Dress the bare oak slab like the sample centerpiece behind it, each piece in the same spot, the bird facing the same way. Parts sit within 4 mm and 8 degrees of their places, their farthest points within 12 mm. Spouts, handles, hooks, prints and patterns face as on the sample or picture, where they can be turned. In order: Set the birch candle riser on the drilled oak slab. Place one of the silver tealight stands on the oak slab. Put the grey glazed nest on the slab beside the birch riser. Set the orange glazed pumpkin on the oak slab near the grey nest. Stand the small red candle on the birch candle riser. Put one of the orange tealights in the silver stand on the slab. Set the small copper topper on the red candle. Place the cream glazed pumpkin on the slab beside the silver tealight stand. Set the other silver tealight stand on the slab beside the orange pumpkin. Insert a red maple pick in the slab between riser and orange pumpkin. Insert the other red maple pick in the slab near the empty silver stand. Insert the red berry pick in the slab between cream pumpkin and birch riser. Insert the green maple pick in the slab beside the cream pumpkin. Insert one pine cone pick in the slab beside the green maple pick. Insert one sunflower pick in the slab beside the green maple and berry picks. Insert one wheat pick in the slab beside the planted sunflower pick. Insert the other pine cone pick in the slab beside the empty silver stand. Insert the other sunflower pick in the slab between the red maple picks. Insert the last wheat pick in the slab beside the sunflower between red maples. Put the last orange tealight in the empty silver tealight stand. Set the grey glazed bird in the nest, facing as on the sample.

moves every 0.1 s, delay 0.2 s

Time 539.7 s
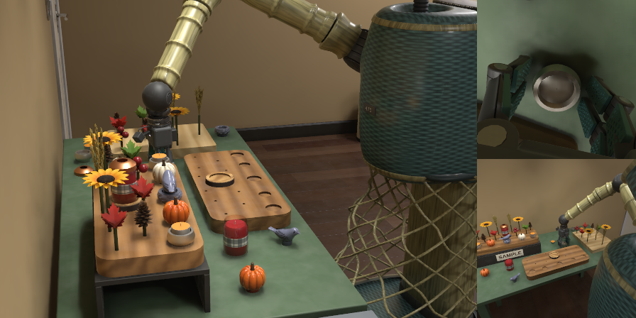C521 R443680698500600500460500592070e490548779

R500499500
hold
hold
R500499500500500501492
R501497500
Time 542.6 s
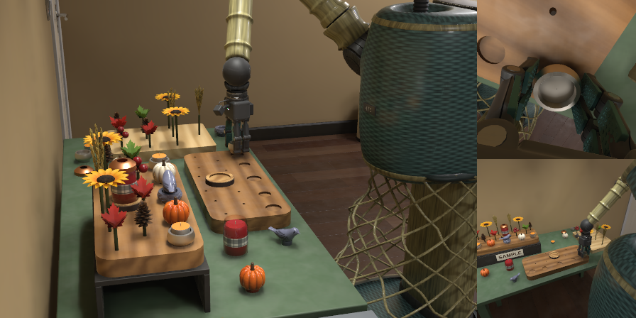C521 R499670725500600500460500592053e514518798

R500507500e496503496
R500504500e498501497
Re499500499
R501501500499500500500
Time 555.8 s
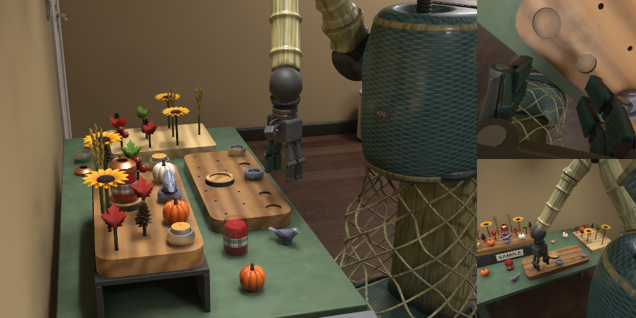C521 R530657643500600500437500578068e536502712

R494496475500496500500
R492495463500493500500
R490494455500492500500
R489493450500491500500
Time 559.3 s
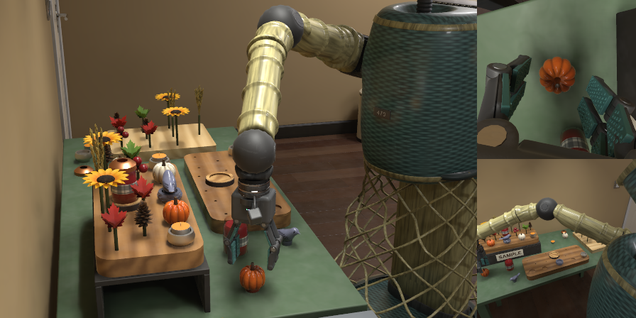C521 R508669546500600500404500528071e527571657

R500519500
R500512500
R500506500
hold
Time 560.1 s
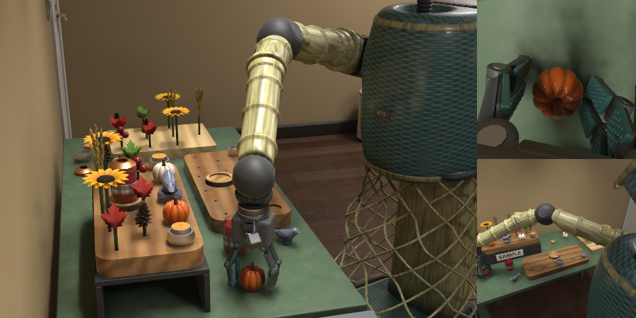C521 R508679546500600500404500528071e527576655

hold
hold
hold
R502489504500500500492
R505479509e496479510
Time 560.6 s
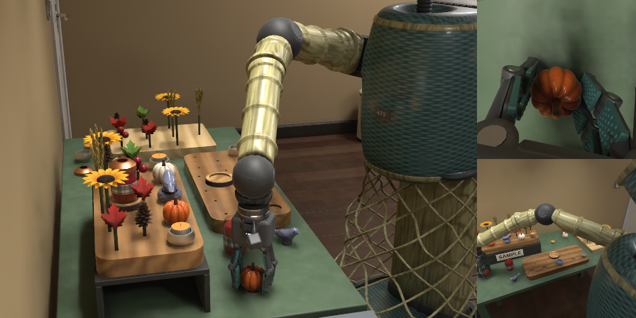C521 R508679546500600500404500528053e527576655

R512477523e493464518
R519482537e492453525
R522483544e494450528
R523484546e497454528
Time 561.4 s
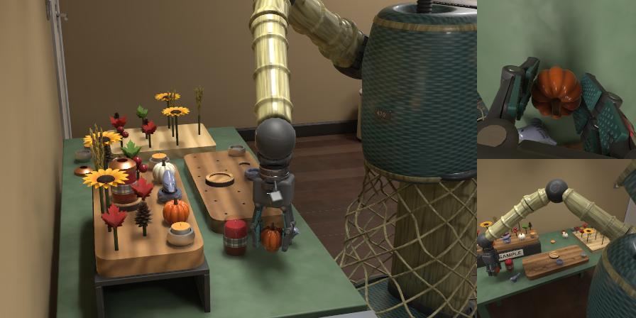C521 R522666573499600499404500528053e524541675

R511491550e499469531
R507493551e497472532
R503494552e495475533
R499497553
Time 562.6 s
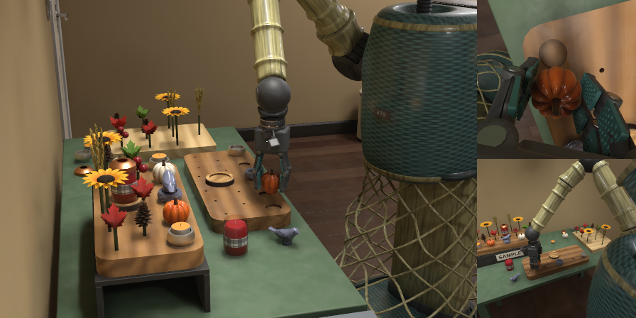C521 R521662639500600499404500528053e517512718

R498509508
hold
hold
hold
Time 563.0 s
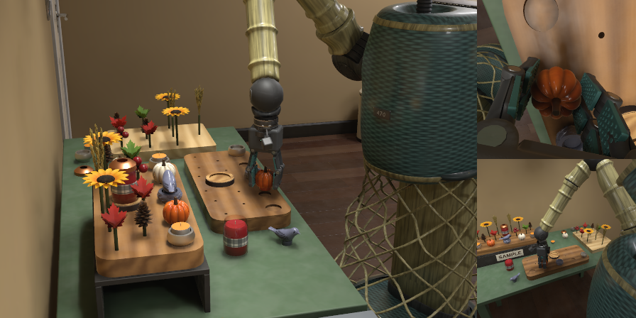C521 R518666647500600500404500528053e517512719

R500505502
R501510504
R501510503
R501508501
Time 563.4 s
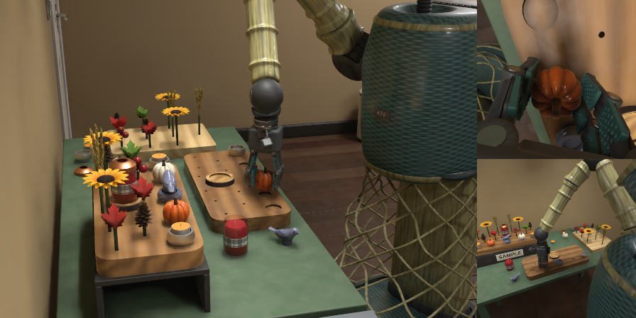C521 R518667648500600500404500528053e517513718

R500507500
R500506500
R500504500
hold
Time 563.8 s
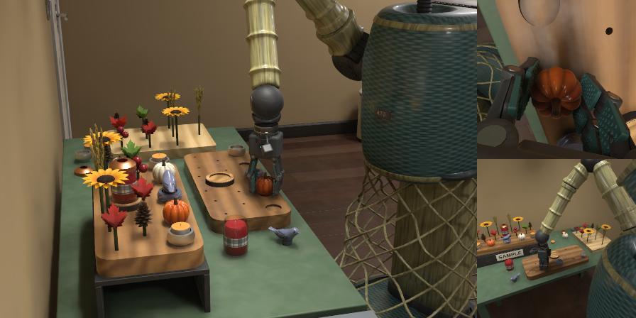C521 R518671648500600500404500528053e517514715

hold
R501501500500500500515
hold
hold
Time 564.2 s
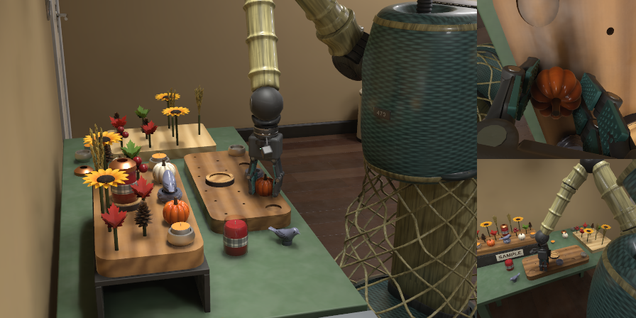C521 R518671648500600500404500528053e517514715

hold
R500493500500500500504
R500482500
R499471496500501500500e500490522
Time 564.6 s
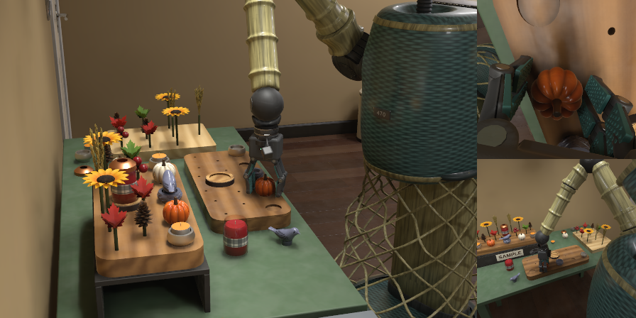C521 R519671648500600500404500528072e517514715

R497463491499503500500e502488524
R493467479498506501500e505491512
R490482463497509502500
R488495453496511502500
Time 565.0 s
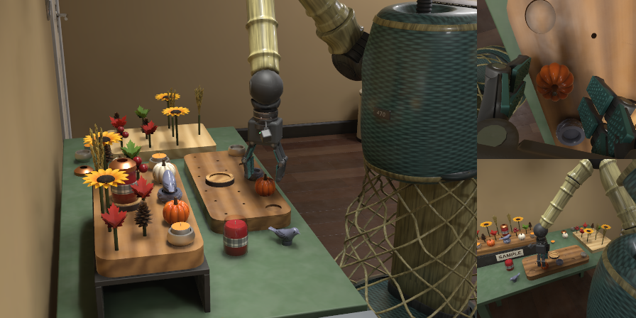C521 R517657644499600498406500533072e518509723

R486499450496512502500
R485499451495513502500
R486499452495513503500
R486499451495512503500e511511467
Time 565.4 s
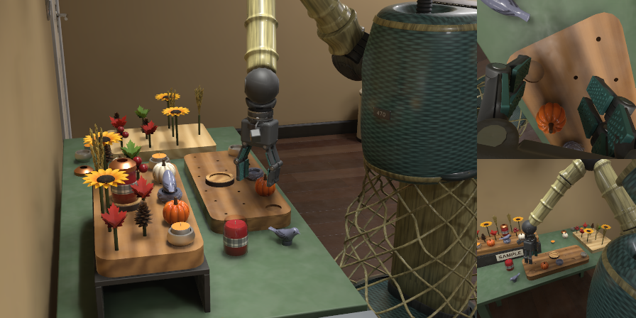C521 R511655623496600493413500549072e522512710

R486499450495512504500e511513467
R485499452496512504500e514513466
R486499452496512504500e516514465
R489502460496510503500e513514470
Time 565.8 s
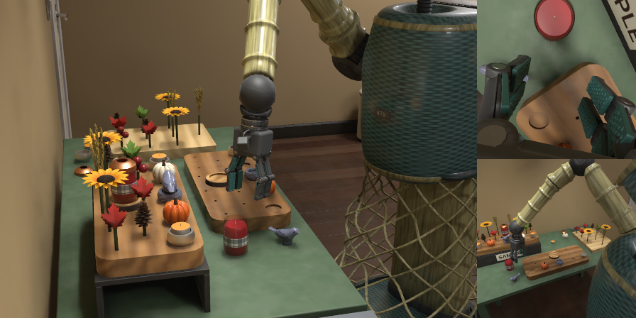C521 R505654601489599489424499565072e527518696

R492509474497506502500e508512478
R494509487498503501500e503509487
R497505496e501504494
R500501499499500501500e501500499
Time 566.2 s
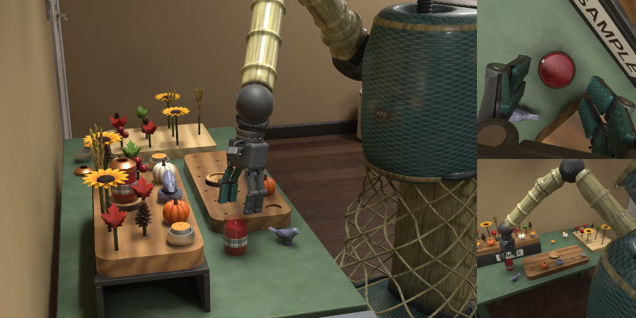C521 R501657589486598487431500572072e530523686

hold
R500500500
R499504500
R499512499
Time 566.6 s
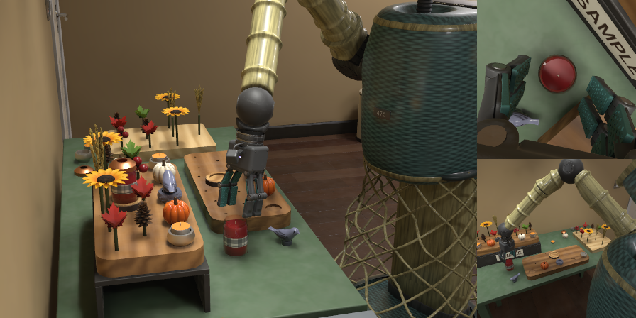C521 R501657588485598486431500572072e531523686

R498520497
R497524496
R498524497
R498520498
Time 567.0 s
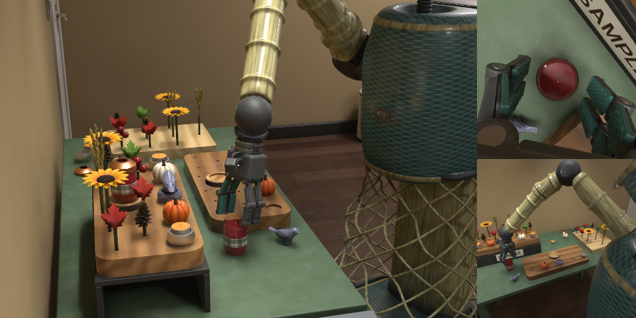C521 R500665587485598486431500572072e530528682

R498514498
R499508498
R500504499
hold
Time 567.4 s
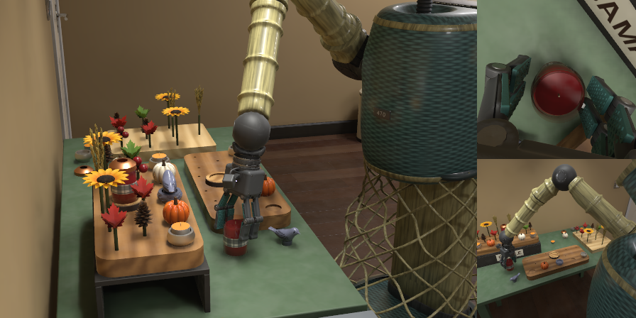C521 R499672586485598486431500573072e529532678

hold
R500499500500500500460
R500500500500500500460
R500500500500500500460
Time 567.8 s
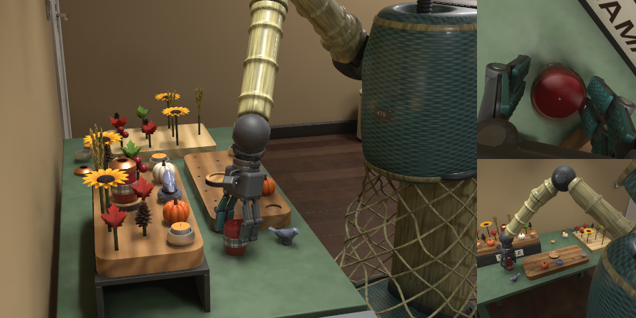C521 R499672586485598486431500572067e529532678

R501500500500500500490
R501500500500500500490
R501500500500500500490
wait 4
R501488504
R502476511
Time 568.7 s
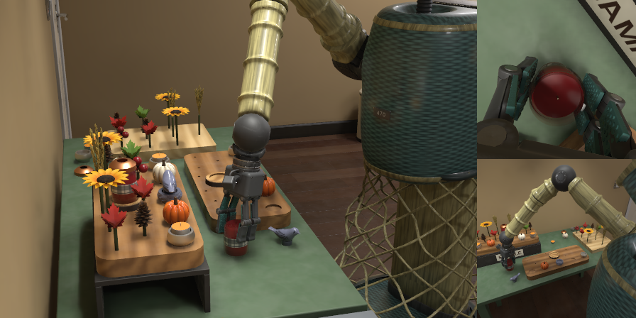C521 R499672586485598486431500573057e529532678

R499466524e499473528
R496463537e497468538
R493464544e497467543
R492468546e498470543
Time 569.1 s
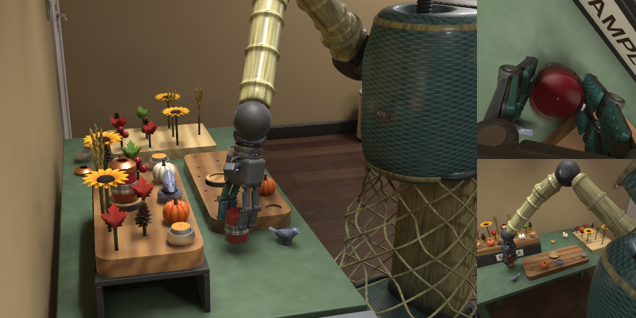C521 R499661594485598485431500572057e530521689

R492474548e498473543
R492479551e498476543
R492486553e497479542
R492493555e497483540
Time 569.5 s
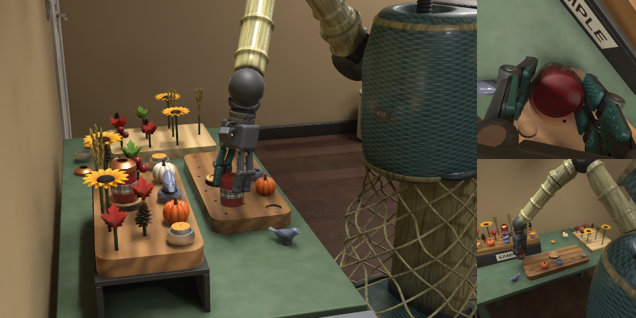C521 R496649614485598485431500572057e529509708

R492498555e497486538
R492500555e497489536
R492503555e498490534
R493505555e498492533
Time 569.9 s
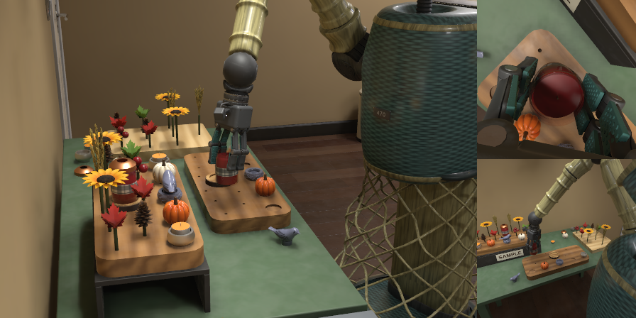C521 R492647638485598485431500572057e528502726

R493507553e498494531
R493509550e498496527
R495512537e497499514
R497513522
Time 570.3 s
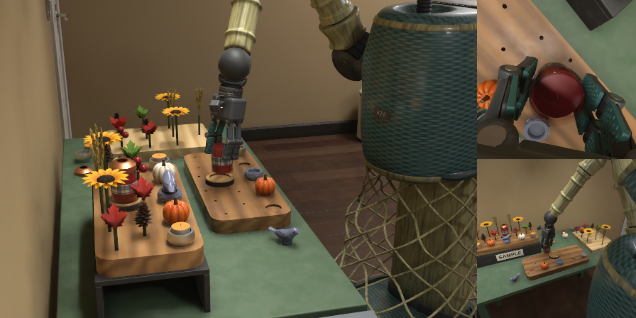C521 R489650661485598485431500572057e526499739

R499509508
R500502502
hold
hold
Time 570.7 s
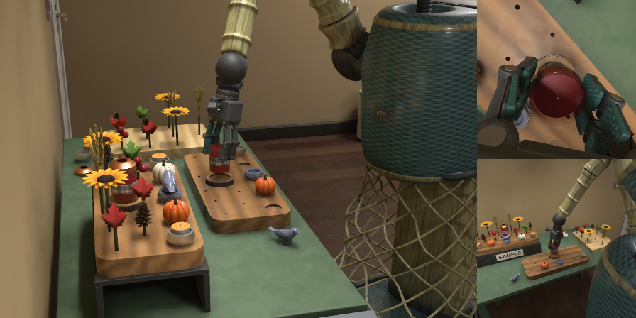C521 R487654670485598486431500572057e526499740

R501505499
R501510499
R501511499
R500508500
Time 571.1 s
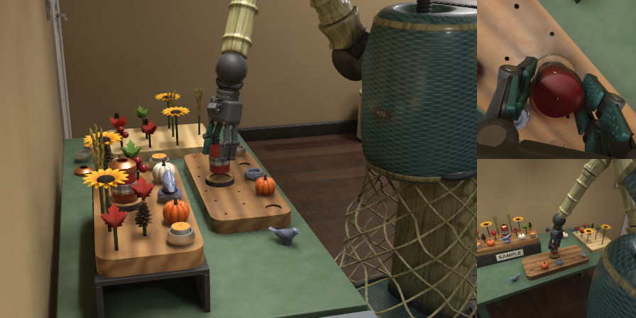C521 R488656670485598486431500572057e525500737

R500506500
R501505500
R501503500
hold
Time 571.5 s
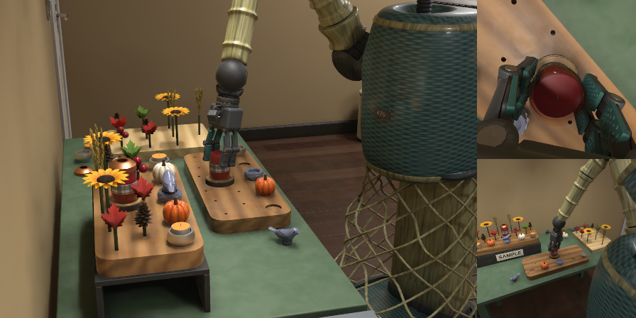C521 R487660670485598486431500572057e525501734

hold
R501502500500500500513
hold
hold
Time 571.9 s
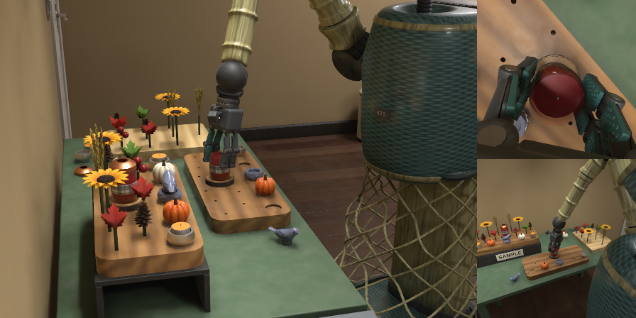C521 R487660670485598485431500572057e525501733

hold
R500494500
R500483500
R500469500
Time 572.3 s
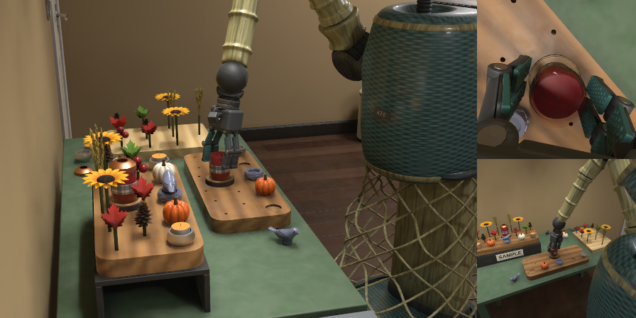C521 R488660670485598486431500572070e525501734

R499458500e506489542
R489460501501501499500
R470474503502501498500
R456491503503500497492
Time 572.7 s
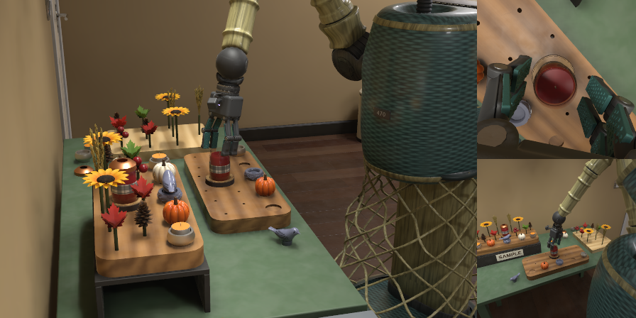C521 R487646670485598485431500573070e527497750

R452505504503500496500
R453513505503500496488
R455519505503500497500
R456523504504500498492e467530496
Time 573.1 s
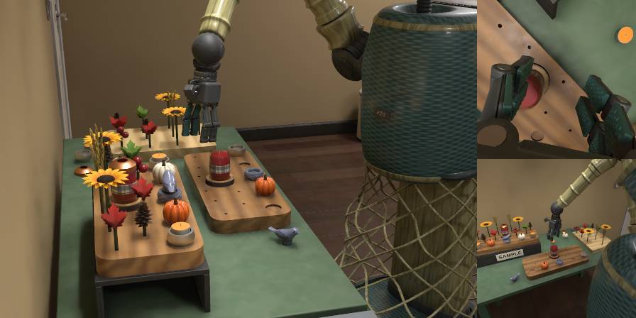C521 R468643671490599490432501573059e512507757

R457526504504500498500e468531494
R458527504503500497500
R458526504502500497500
R459525504503500498500
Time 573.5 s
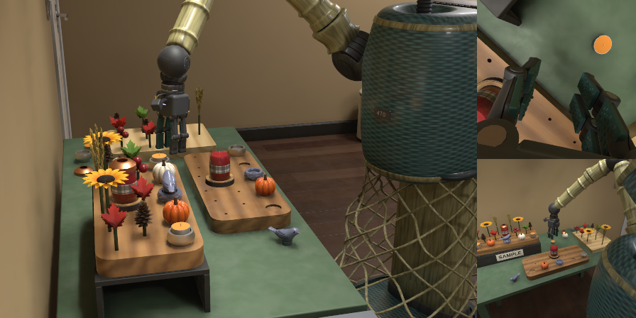C521 R449653673495600495431500573050e498521755

R459525504503500498500
R467523503502500499500
R480521502501500499500
R491514501
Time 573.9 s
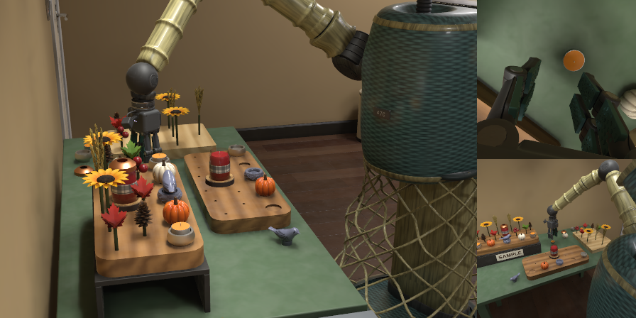C521 R431664675500600499431500573050e487535751

R498505499500500501500
R501500499
hold
hold
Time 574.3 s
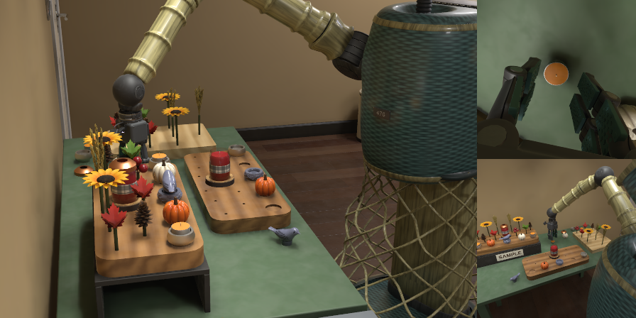C521 R427670675500600500431500573050e485538749

hold
hold
hold
hold
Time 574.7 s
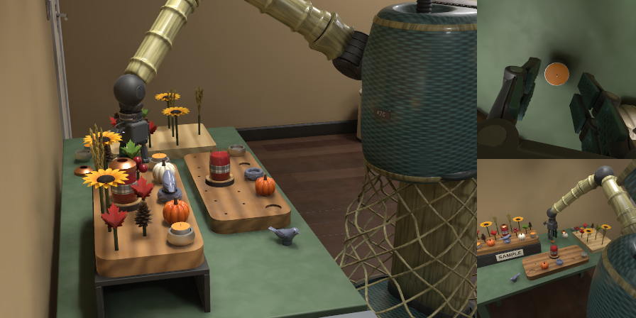C521 R427669675500600500431500573050e486538749

R500499499
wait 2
R501509500
R501518501e494510497
R500520500e494511497
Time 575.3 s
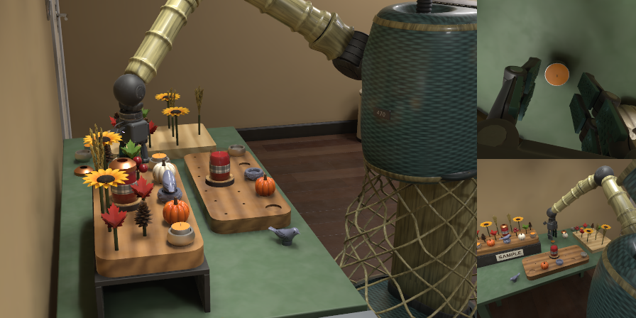C521 R427670675500600500431500573050e485538749

R500517500e495510496
R501512500e497507497
R501506500
hold
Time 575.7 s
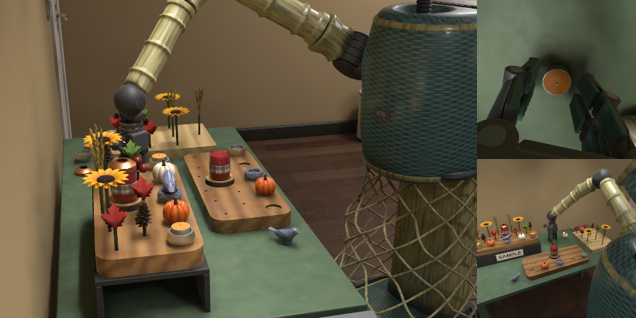C521 R427678675500600500431500573050e483543747

hold
R501500500500500500483
hold
hold
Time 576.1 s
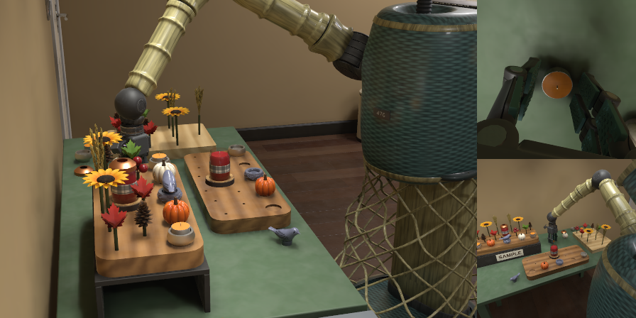C521 R427679675500600500431500573050e483543747

hold
hold
R500499500500500500497
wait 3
R503487501
R507474504
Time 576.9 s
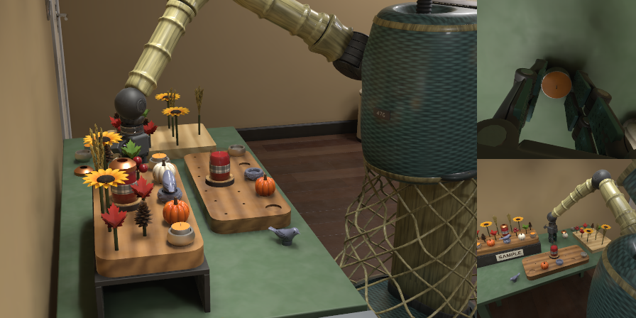C521 R427679675500600500431500573035e483543747

R518466511
R531467519e519468525
R539475526e521467528
R543483529e522470527
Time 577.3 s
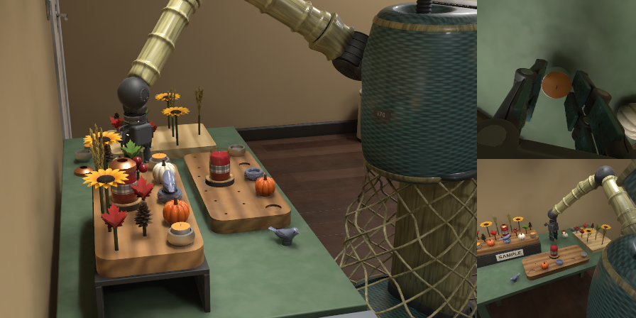C521 R433668679500600500431500573035e489532755

R545489530e523472525
R547491530e524474523
R547492530e524475522
R546492531e525477521
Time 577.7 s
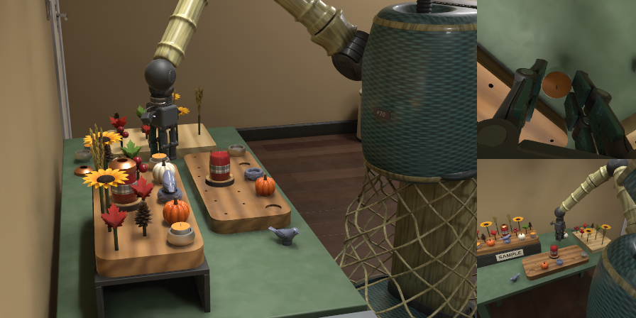C521 R451661692499600499431500573035e500519766

R546493531e526478521
R547494531e527479520
R547494530e527479518
R547493530e528480517
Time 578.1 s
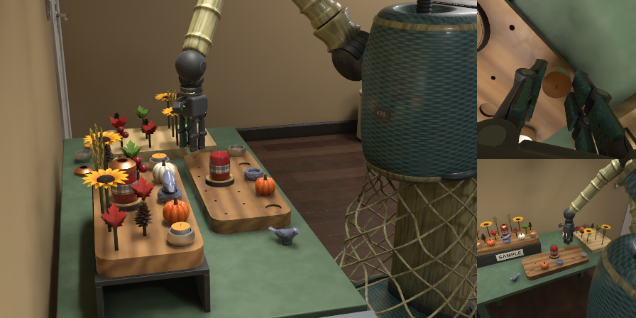C521 R471658705499600499431500573035e511509775

R546494530e529481517
R543497529e528484514
R533504522e517490504
R520510513e505496495
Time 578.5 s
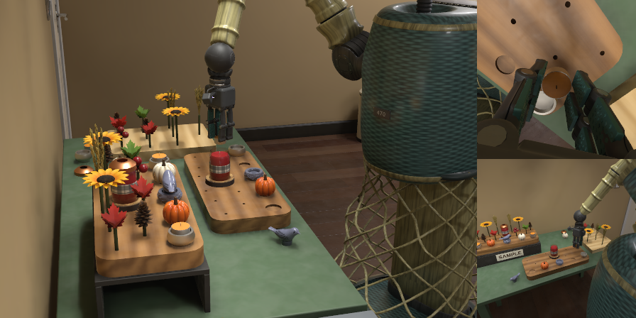C521 R491656719499600499431500573035e524500782

R508508505
hold
R501499500
hold
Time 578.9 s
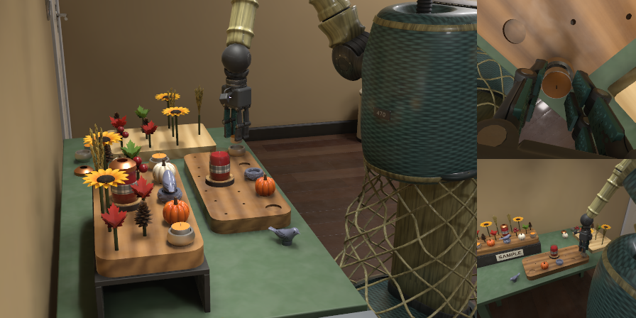C521 R499659724500600500431500573035e526499781

R500501500
R501507501
R502512502
R501512501
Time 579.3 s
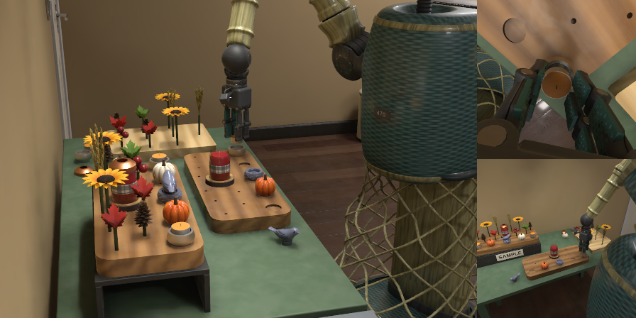C521 R499659724500600500431500573035e525499779

R500509500
R501508500
R501508500
hold
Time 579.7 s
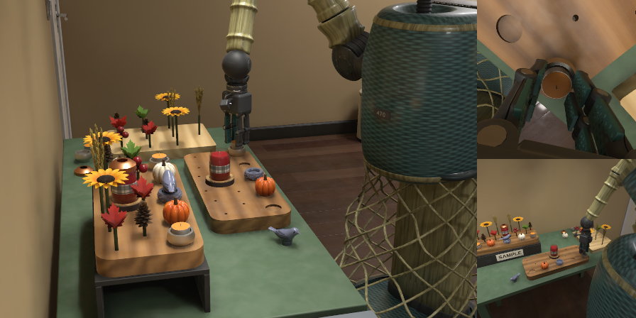C521 R499664725500600500431500573035e522500774

hold
hold
R500501500500500500514
hold
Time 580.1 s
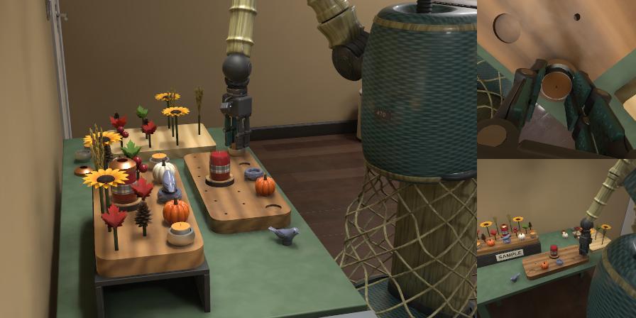C521 R499666725500600500431500573035e522500772

hold
hold
R500497500
R498487499
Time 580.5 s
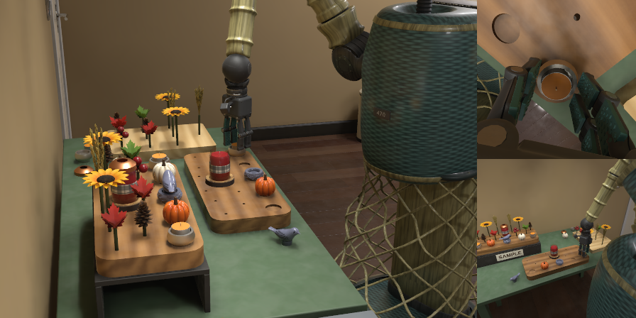C521 R499666725500600500431500573049e521501772

R493479496e508498527
R476483490e495506522
R458494483500500500506e481515509
R449501479e474520502
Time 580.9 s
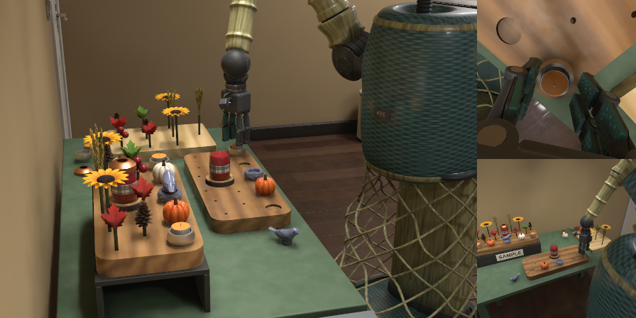C521 R497660723500600500431500573049e522501780

R449501480e473521499
R450498483e475520498
R449499485500500501505e476520497
R447501487e476521497
